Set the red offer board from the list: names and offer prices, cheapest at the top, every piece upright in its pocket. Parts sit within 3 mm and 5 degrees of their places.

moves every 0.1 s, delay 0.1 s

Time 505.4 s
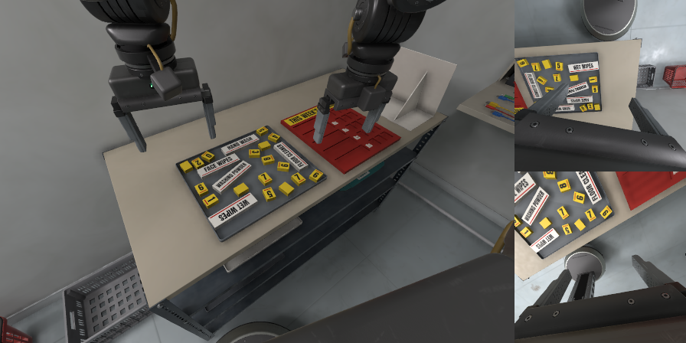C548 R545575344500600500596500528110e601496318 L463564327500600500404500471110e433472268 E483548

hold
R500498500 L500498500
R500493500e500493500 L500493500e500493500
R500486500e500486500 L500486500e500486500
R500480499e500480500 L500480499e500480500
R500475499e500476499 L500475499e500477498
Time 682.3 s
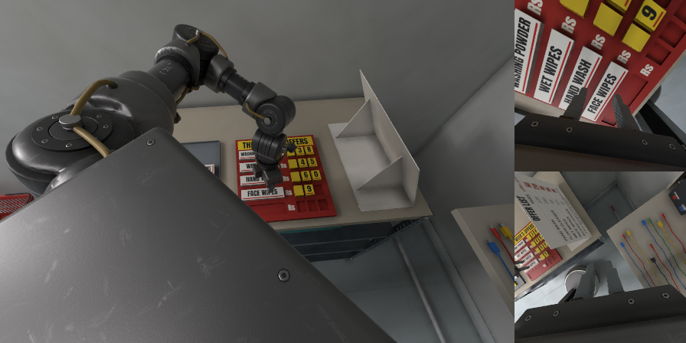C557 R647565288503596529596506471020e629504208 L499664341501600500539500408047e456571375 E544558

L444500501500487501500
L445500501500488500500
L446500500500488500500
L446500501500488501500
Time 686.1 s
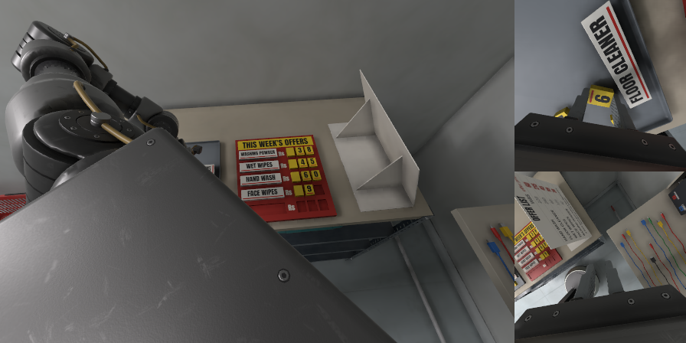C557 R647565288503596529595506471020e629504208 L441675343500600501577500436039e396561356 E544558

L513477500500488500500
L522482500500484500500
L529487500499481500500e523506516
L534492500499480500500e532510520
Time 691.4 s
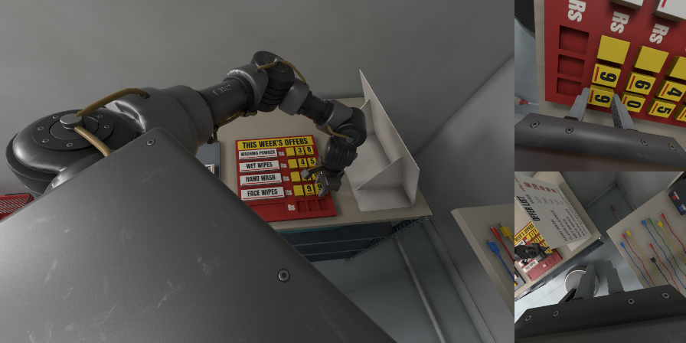C557 R647565288503596529595506471020e629504208 L554675341499600500492500600039e504578358 E544558

hold
hold
L500501500500500500510
L500501500500500500509
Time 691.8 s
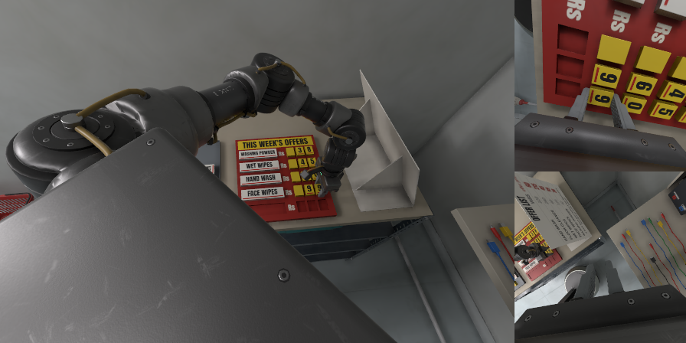C557 R647565288503596529596506471020e629504208 L554675341499600500492500600039e504578358 E544558

hold
hold
L499495500
L499486500500501500500
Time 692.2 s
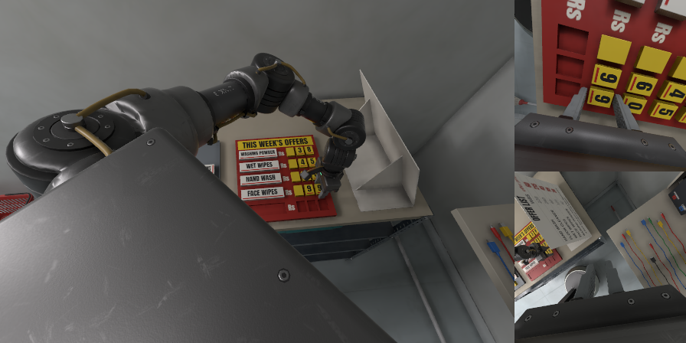C557 R647565288503596529595506471020e629504208 L554675341499600500492500600048e504578358 E544558

L493478501500505500500
L483476502500511500500e485480515
L470480504500516500500e476481519
L460486505500518500500
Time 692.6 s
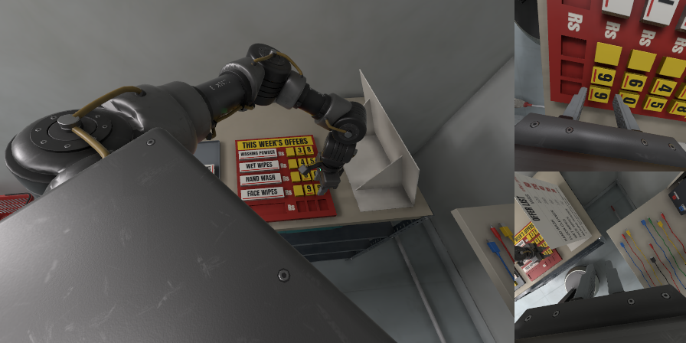C557 R647565288503596529595506471020e629504208 L550667342500600500502500600048e498571364 E544558

L454491506500520500500
L452495506500520500500
L452498506500520500500
L453499506499520501500
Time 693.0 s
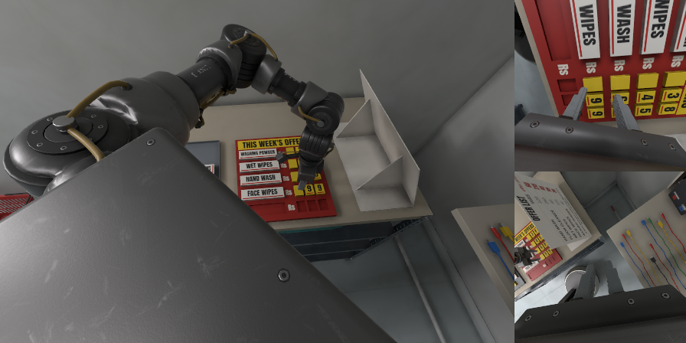C557 R647565288503596529596506471020e629504208 L532664344500600501528499596048e482568371 E544558

L452500506499520501500
L452500506500521501500e457493510
L452500506500520500500e456494507
L453500506500520500500e455494505
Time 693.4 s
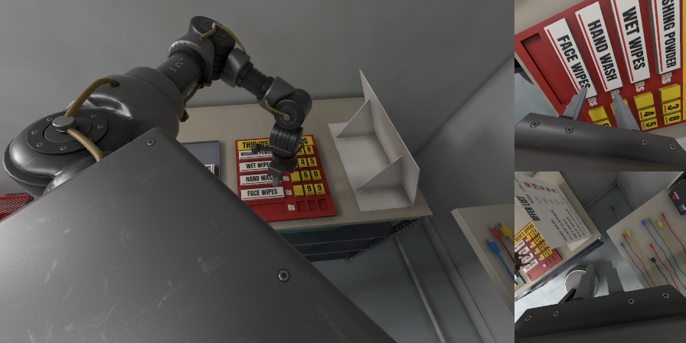C557 R647565288503596529595506471020e629504208 L513664347500600500554500584048e465566375 E544558

L451500506500520500500e451494503
L452500506500520500500
L452500506500520500500
L452500506500520500500
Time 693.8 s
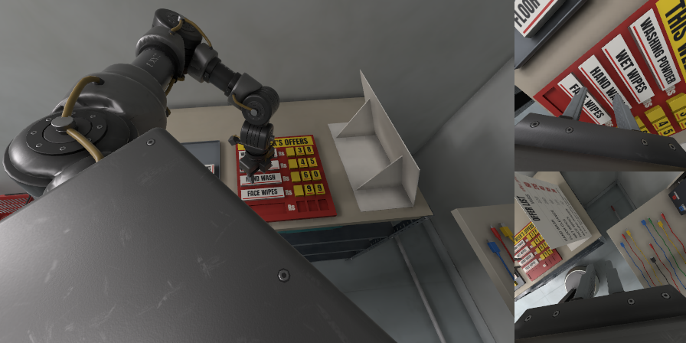C557 R647565288503596529596506471020e629504208 L494664350500600500575500566048e445564376 E544558

L452500506500520500500
L452500506500520501500
L452501506500521501500
L453503506500521500500
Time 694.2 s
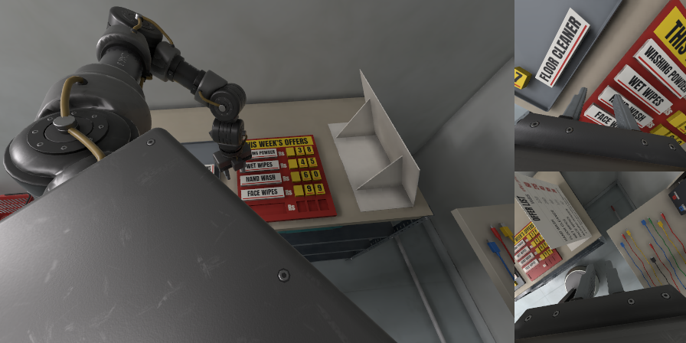C557 R647565288503596529596506471020e629504208 L475664352500600500591500542048e425562371 E544558

L455505505500519500500
L460507505500517500500
L469510504500515500500
L478513503500512500500
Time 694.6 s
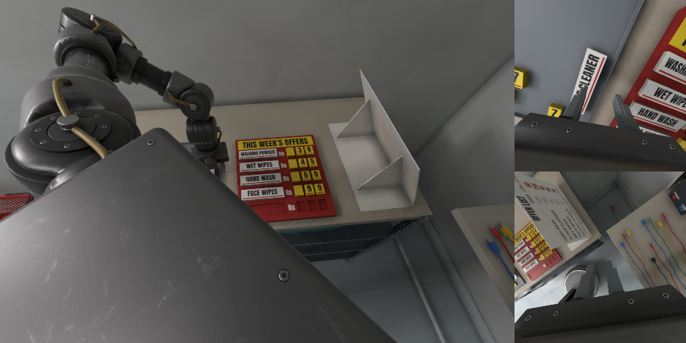C557 R647565288503596529596506471020e629504208 L458666355500600500598500518048e409560365 E544558

L487513501500508500500
L495510501
L499507500500501500500
hold
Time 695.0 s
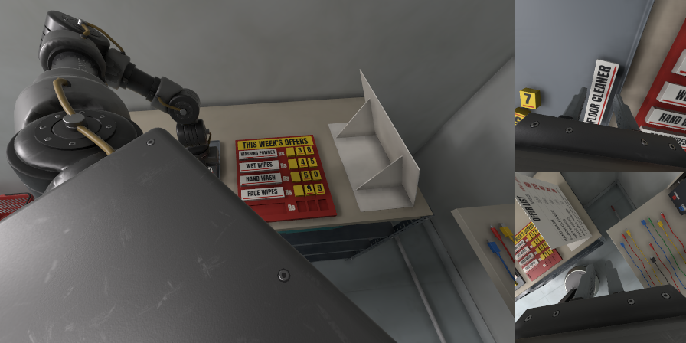C557 R647565288503596529595506471020e629504208 L453671355500600500600500509048e407561363 E544558

hold
hold
L500504500
L500509500500501500500
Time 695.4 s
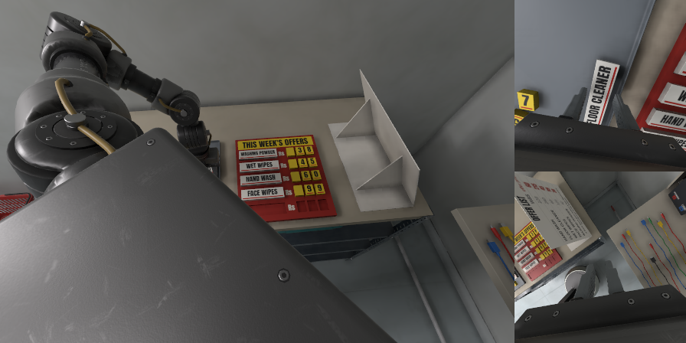C557 R647565288503596529595506471020e629504208 L453672355500600500600500509048e407561364 E544558

L500511500e507502504
L500509500
hold
L498502499
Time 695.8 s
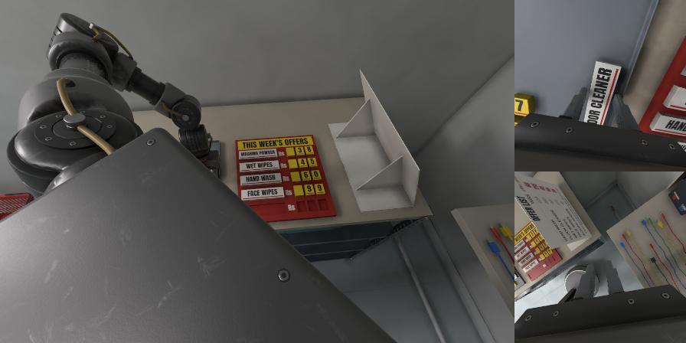C557 R647565288503596529596506471020e629504208 L453676355500600500600500508048e409562365 E544558

L497500499
L496501499
L497502500
L498503500
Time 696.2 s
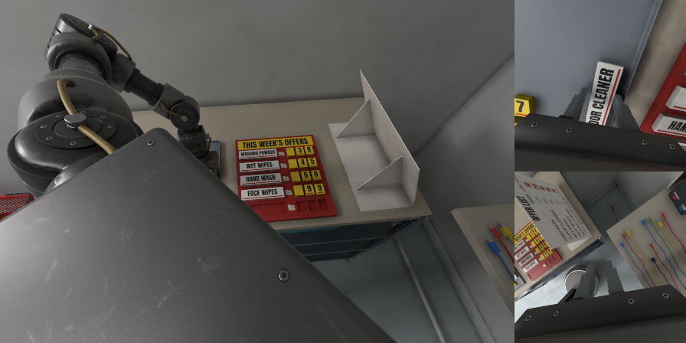C557 R647565288503596529596506471020e629504208 L452676355500600500600500508048e409562364 E544558

L499503500
hold
L500501500
hold
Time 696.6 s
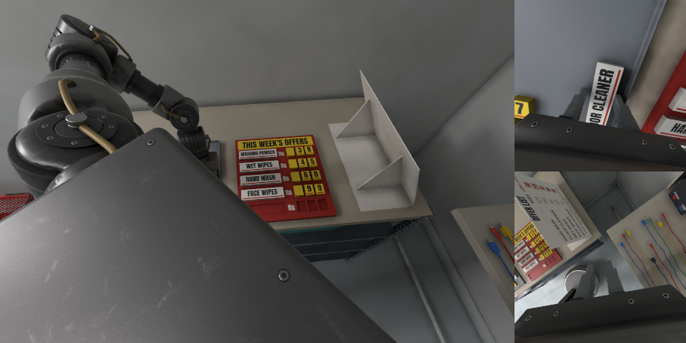C557 R647565288503596529595506471020e629504208 L452677355500600500600500508048e409563364 E544558

L500500500500500500484
hold
hold
hold
hold
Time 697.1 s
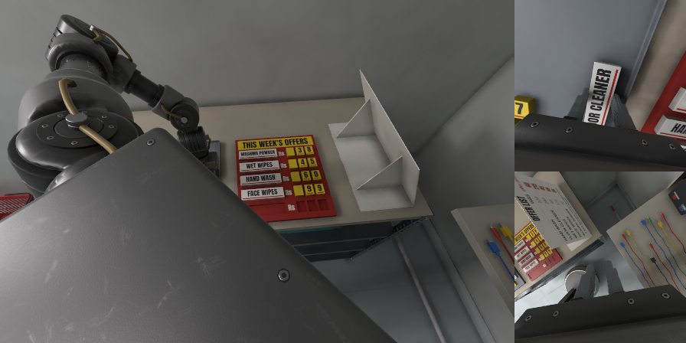C557 R647565288503596529595506471020e629504208 L452677355500600500600500508039e409563364 E544558

hold
L500500500500500500491
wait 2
L500490500
L501480499500501500500
L505476497500506500500
L510478494500513500500
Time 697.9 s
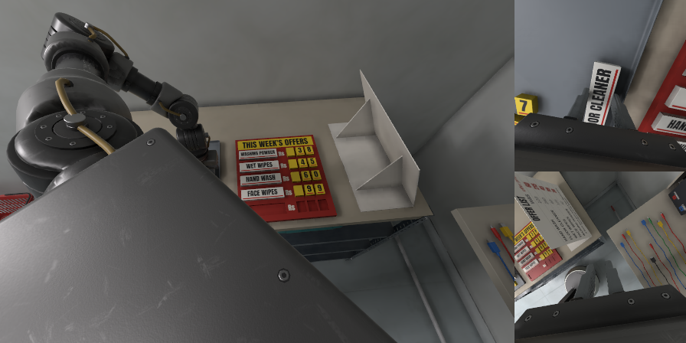C557 R647565288503596529596506471020e629504208 L452672355500600500600500506039e406560363 E544558

L517483490500518500500
L523487487500520500500
L527491486500520501500
L528493485500520500500
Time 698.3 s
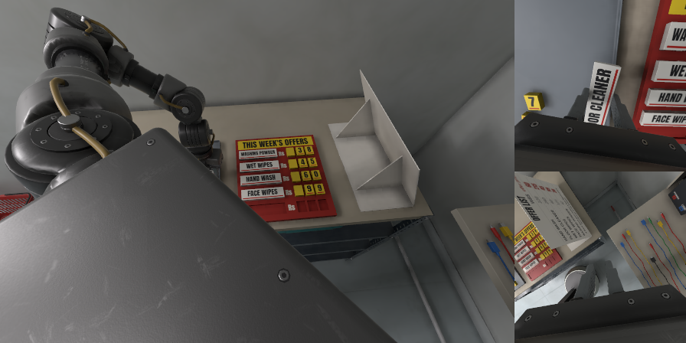C557 R647565288503596529595506471020e629504208 L459666351500600500598500482039e413560367 E544558

L528496484500521500500
L528497484500521500500e538504515
L528498484500521500500
L528499485500520500500
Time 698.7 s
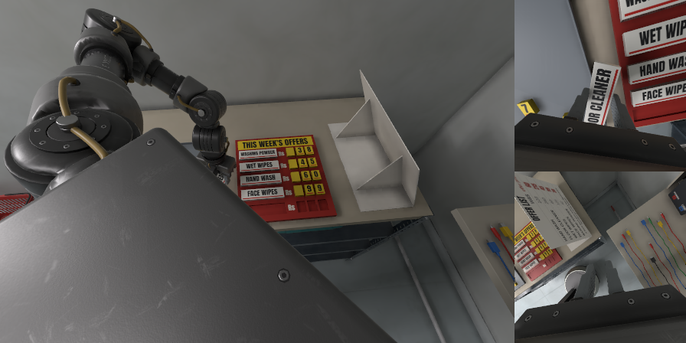C557 R647565288503596529595506471020e629504208 L472664344500600501588500452039e427562372 E544558

L528500484499520500500
L528500484499521500500
L529499484500521500500
L528499484500520500500
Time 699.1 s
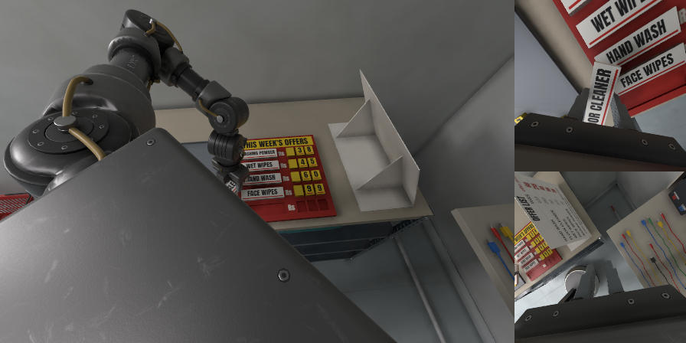C557 R647565288503596529595506471020e629504208 L482664338500600500573500431039e444566375 E544558

L528500484500520500500
L528500484500521500500
L529501484500521500500
L528501484500521500500e544503496
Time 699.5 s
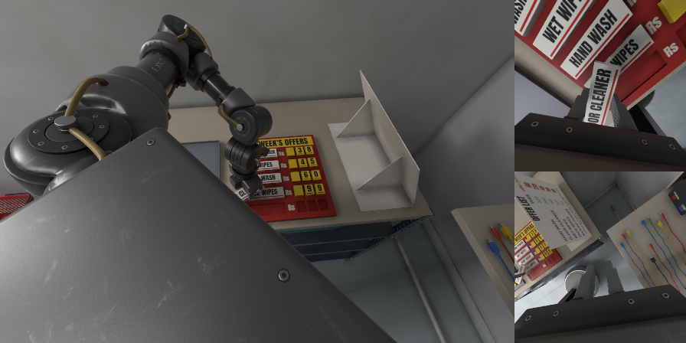C557 R647565288503596529595506471020e629504208 L493664332500600500550500413039e461568375 E544558

L528503484500520500500
L527504485500520500500
L524506486500518500500
L520508489500517499500
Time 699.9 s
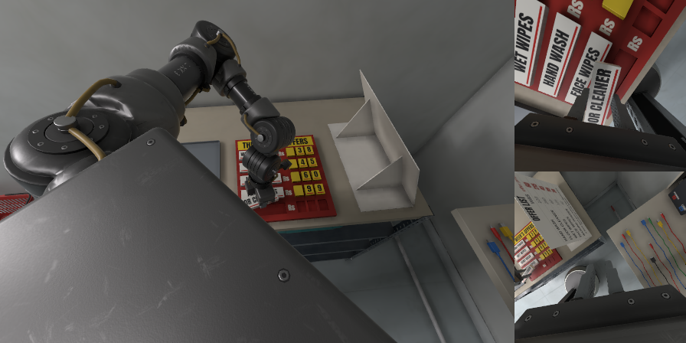C557 R647565288503596529595506471020e629504208 L504666326500600500524500403039e476571372 E544558

L513512493500512499500
L507514497500508500500
L502512499500504500500
L500509500
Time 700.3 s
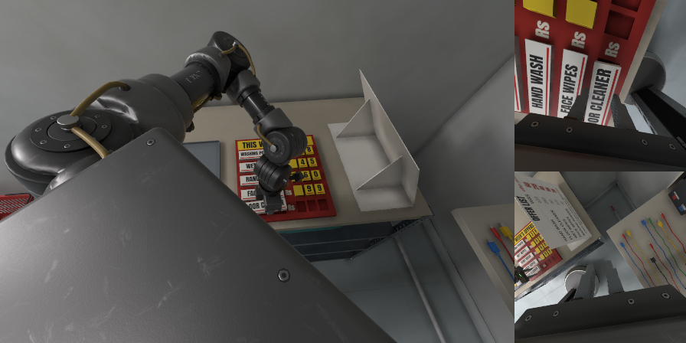C557 R647565288503596529596506471020e629504208 L509670323500600500509500400039e480575370 E544558

hold
hold
hold
hold
hold
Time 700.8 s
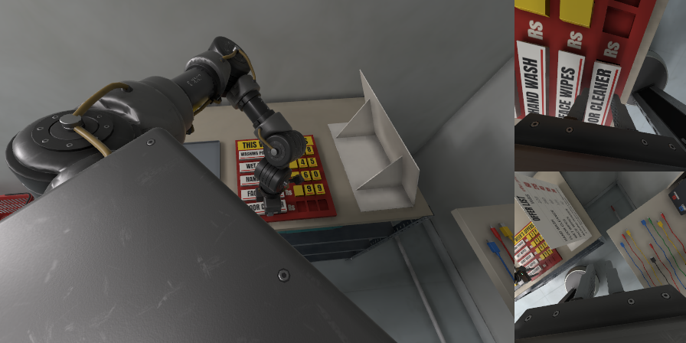C557 R647565288503596529595506471020e629504208 L508672323500600500508500400039e479576370 E544558

hold
L500502500500502500500
L501503499500503500500
L500505499
L500505500
L500505500
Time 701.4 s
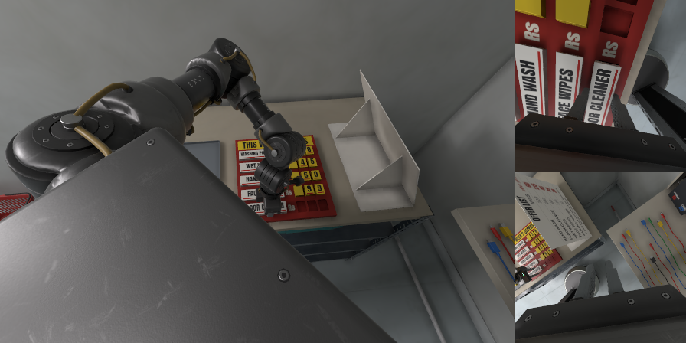C557 R647565288503596529595506471020e629504208 L509674323500600500506500400039e479577370 E544558

L500505500
hold
hold
hold
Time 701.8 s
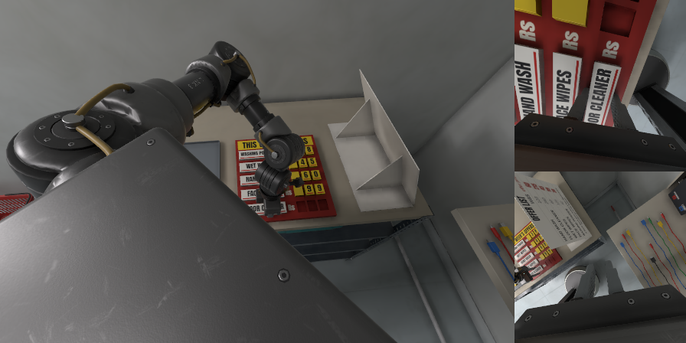C557 R647565288503596529596506471020e629504208 L509675323501600500506500400039e479578369 E544558

hold
L500500500500500500510
L500500500500500500508
hold
hold
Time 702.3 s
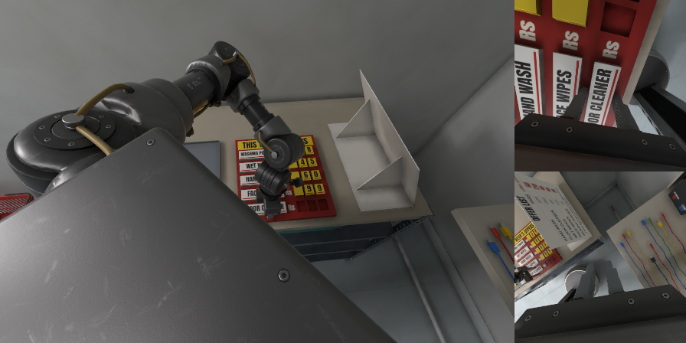C557 R647565288503596529595506471020e629504208 L509675323500600500506500400047e479578369 E544558

L499495500
L498485500500498500500
L491477501500495500500
L477476503500490500500e486481508
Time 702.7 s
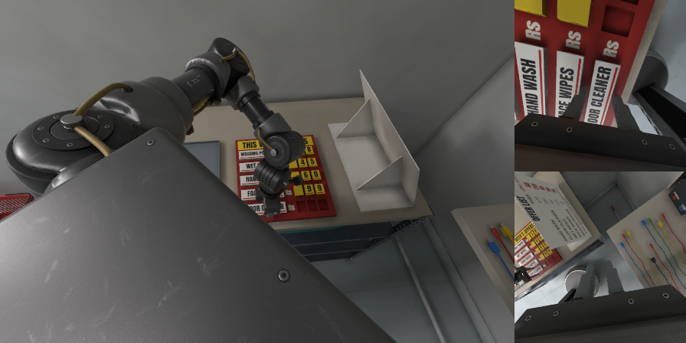C557 R647565288503596529595506471020e629504208 L507670323501600500509500400047e478575371 E544558

L461480504500485501500
L449486506500482501500
L443493506500481500500
L441497506500480500500
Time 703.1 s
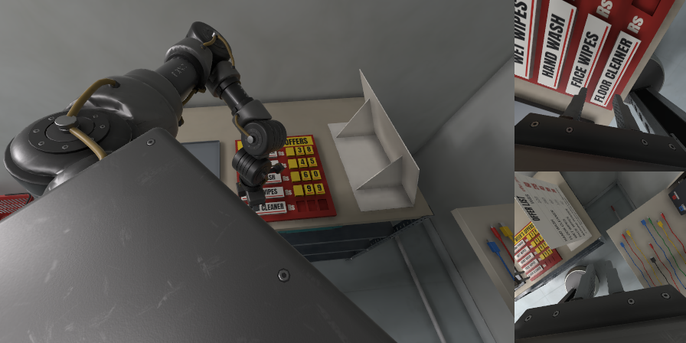C557 R647565288503596529596506471020e629504208 L489664326500600500531500405047e462570375 E544558

L440499506500480500500
L441500506500480500500
L441500507500481500500
L440500507500480500500
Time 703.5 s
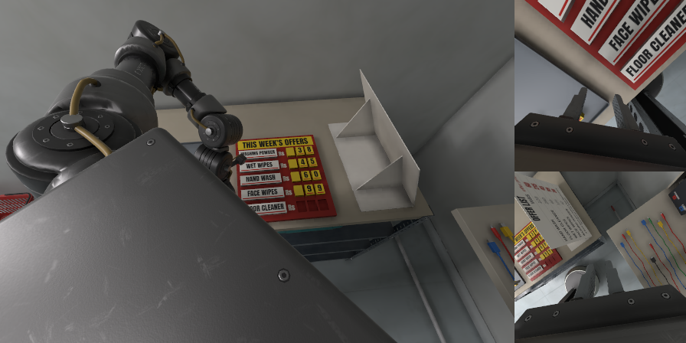C557 R647565288503596529596506471020e629504208 L466664328500600500556500417047e429568372 E544558

L440500507500480500500
L441500506500481500500
L442500506500481500500
L441499506500480500500
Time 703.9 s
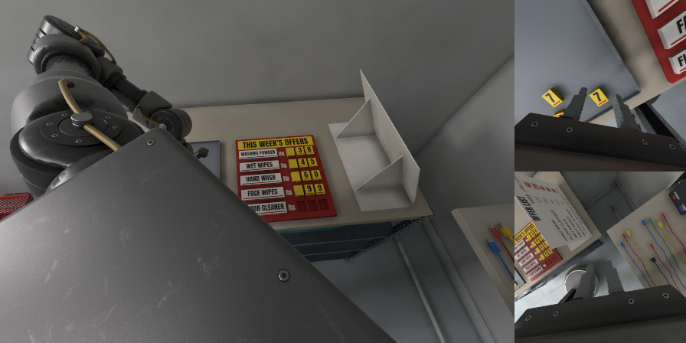C557 R647565288503596529596506471020e629504208 L443664331500600500576500435047e396559356 E544558

L441499507500480500500
L442500506500481500500e455470450
L442500506500481500500
L442500506500480500500
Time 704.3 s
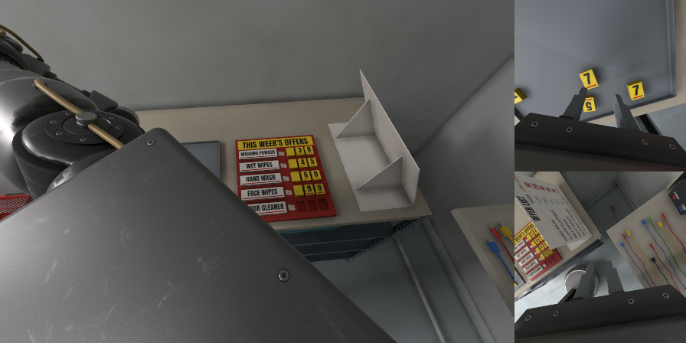C557 R647565288503596529596506471020e629504208 L419664334500600500591500458047e377547337 E544558

L441500506500480500500
L441500507500480500500e482482464
L442500507500481500500e485487467
L442501507500481500500
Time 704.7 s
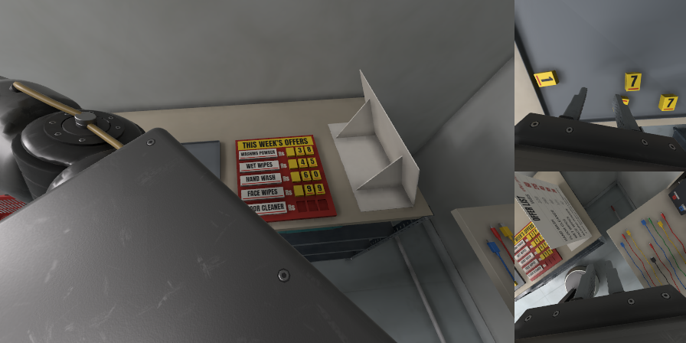C557 R647565288503596529595506471020e629504208 L395664337500600500599500484047e369539322 E544558

L446503506501482500500
L450507505500483501500
L460510505500485501500
L473513504500489500500
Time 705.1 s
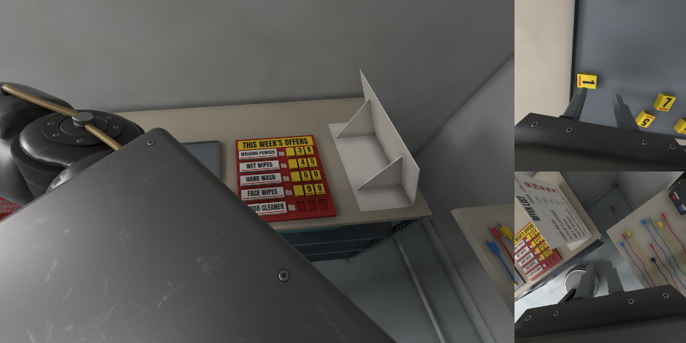C557 R647565288503596529596506471020e629504208 L376667340500600500600500508047e367539318 E544558

L484514502501493500500e498512498
L493511501501496500500
L498507500
hold
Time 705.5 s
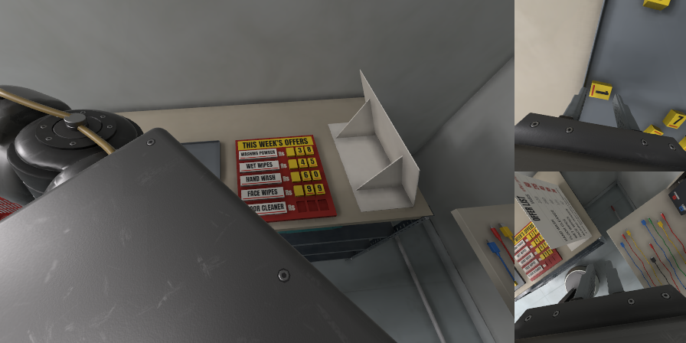C557 R647565288503596529596506471020e629504208 L371671340500600500599500515047e367543318 E544558

hold
hold
hold
L500505500
L501509500
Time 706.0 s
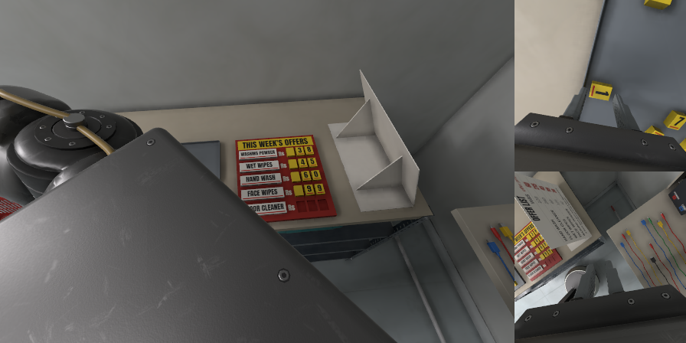C557 R647565288503596529596506471020e629504208 L371672340500600500599500515047e367543318 E544558

L500512501500500501500e497515494
Re500501500 L500512500e492522481
L500509499e493520481
L501505498
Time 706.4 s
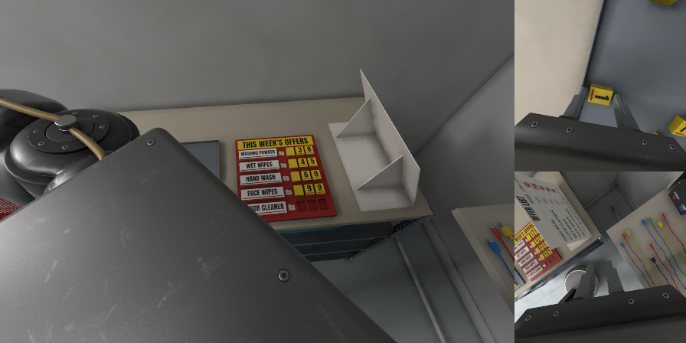C557 R647565288503596529596506471020e629504208 L371676340499600501599501515047e365550313 E544558

L500504499499500499500
L500503499499500499485
hold
hold
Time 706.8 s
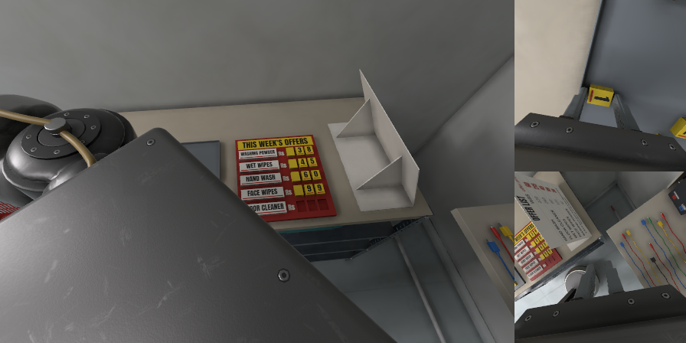C557 R647565288503596529595506471020e629504208 L372677340500600500599500515045e365551313 E544558

hold
hold
L500500500500500500492
hold
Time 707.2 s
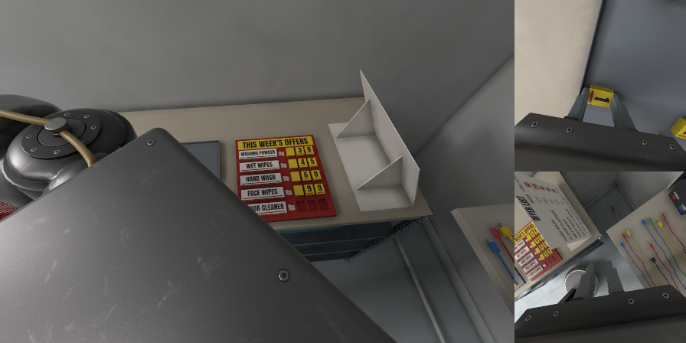C557 R647565288503596529595506471020e629504208 L372677340500600500599500515039e365551314 E544558

hold
hold
hold
L500489500
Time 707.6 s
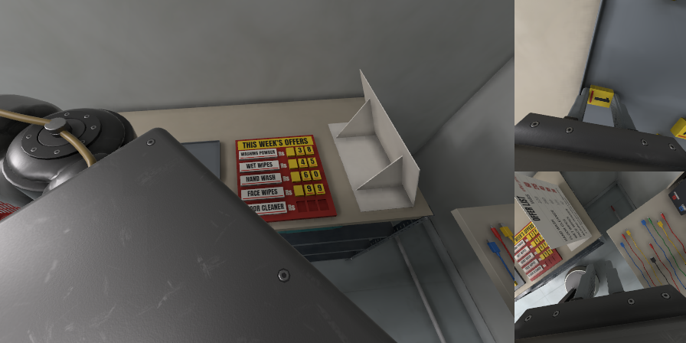C557 R647565288503596529596506471020e629504208 L372677340500600500599500515039e365551314 E544558

L503478500500499500500
L514472498500495500500
L528473497500491500500
L544479497500487500500
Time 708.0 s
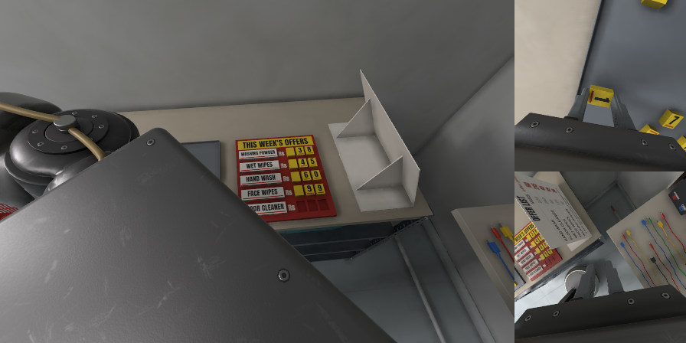C557 R647565288503596529595506471020e629504208 L377667340500600500598500521039e364544311 E544558

L554487497500486500500e502501507
L560494497500486500500e505508516
L560498497500486500500e509513527
L560500496500486499500e513514535
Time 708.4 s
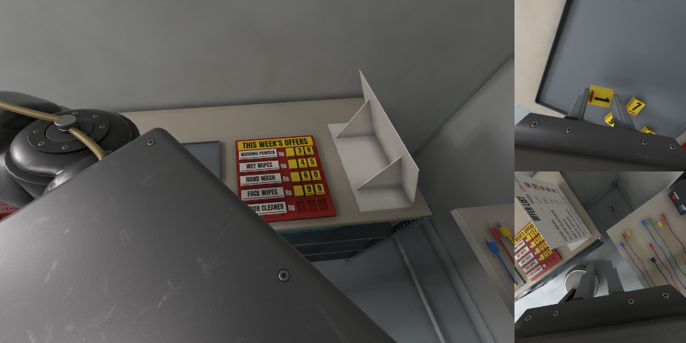C557 R647565288503596529595506471020e629504208 L399664338499600500592501540039e366546317 E544558

L561499496500485499500e522510548
L560499496499485500500e533508562
L561499496499485500500e543509568
L561501495499486500500e547517563
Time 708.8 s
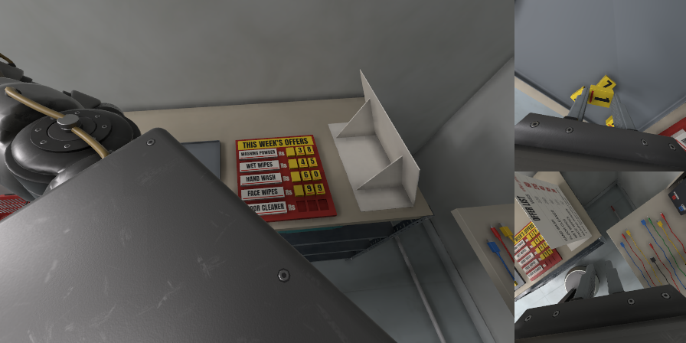C557 R647565288503596529595506471020e629504208 L423663336499600500582500557039e379549339 E544558

L561501494500486500500
L561500495500485500500
L560500495500485500500
L560500496500485500500
